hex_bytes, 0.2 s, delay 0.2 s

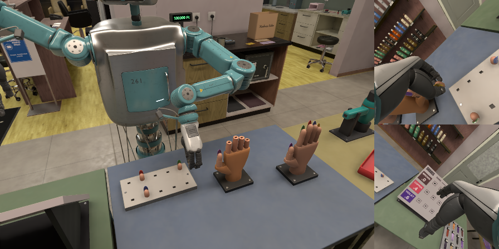R -489 274 527, 0 100 0, 36 0 -93, 96, tips 15 -12 123, 21 106 124, 4 106 125. L 7 519 544, 0 100 -1, -36 1 93, 12, tips 15 -30 124, 21 -58 125, 4 -56 126. Base. Camera 1431, -1 56 83, 100 1 0

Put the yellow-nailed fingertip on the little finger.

80080080080080080000080080080080080080080080080066F7B9644800800800FFF800800800800800800800800800800800800
